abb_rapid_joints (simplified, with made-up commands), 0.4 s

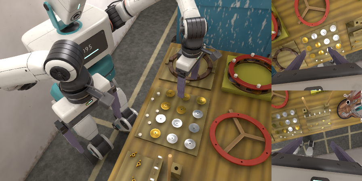R joints 140 29 -118 76 -49 101 -140, 470 -200 318, 0 0 -100, 0 -100 0, 128. L joints 126 31 -118 84 -59 86 -128, 506 186 188, 0 0 -100, 14 -99 0, 101. Torso joints 245. Base. Camera 782 -298 820, -50 41 -76, 72 69 -11
T_ROB_R: MoveAbsJ [139.7,29.4,-117.6,76.4,-49.4,100.8,-139.6], v10, fine, tool0;
T_ROB_R: g_MoveTo 128.0;
T_ROB_L: MoveAbsJ [126.0,30.5,-118.3,83.8,-59.1,86.3,-127.6], v10, fine, tool0;
T_ROB_L: g_MoveTo 100.8;
Set_torso [244.5];
Set_base [0.0,0.0,0.0];

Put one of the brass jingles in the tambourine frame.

T_ROB_R: MoveAbsJ [139.7,29.4,-117.6,76.5,-49.5,100.7,-139.6], v10, fine, tool0;
T_ROB_L: MoveAbsJ [122.6,40.1,-124.3,97.1,-66.6,76.3,-118.8], v300, fine, tool0;
T_ROB_L: g_MoveTo 54.4;
Set_torso [245.4];
